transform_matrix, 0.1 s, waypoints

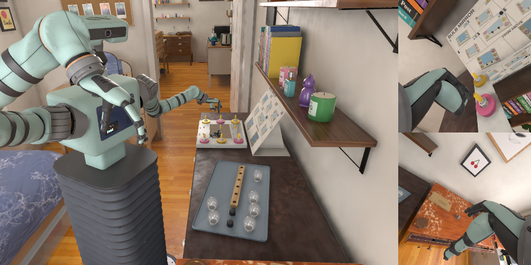R 453 -329 494, 0 0 -100, 100 0 0, 81, tips 13 -10 103, 18 89 104, 3 90 105. L 144 778 97, 31 15 -94, -71 -62 -33, 0, tips 18 -38 68, 15 -39 104, 5 -36 62. Base. Camera 810 -661 713, -44 79 -43, 88 48 -2
right matrix: -0.002 1.000 -0.003 0.453 1.000 0.002 0.000 -0.329 0.000 -0.003 -1.000 0.494; gripper: 0.081; thumb: 0.013 -0.010 0.103; index: 0.018 0.089 0.104; middle: 0.003 0.090 0.105
left matrix: 0.635 -0.707 0.311 0.144 -0.767 -0.624 0.147 0.778 0.090 -0.332 -0.939 0.097; gripper: 0.000; thumb: 0.018 -0.038 0.068; index: 0.015 -0.039 0.104; middle: 0.005 -0.036 0.062
base: 0.000 0.000 0.000

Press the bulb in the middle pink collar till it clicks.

right matrix: 0.000 1.000 -0.002 0.452 1.000 0.000 0.001 -0.329 0.001 -0.002 -1.000 0.494
left matrix: 0.639 -0.705 0.308 0.153 -0.765 -0.627 0.151 0.781 0.086 -0.332 -0.939 0.082; thumb: 0.019 -0.038 0.068; index: 0.014 -0.039 0.104
base: 0.000 0.000 -0.001
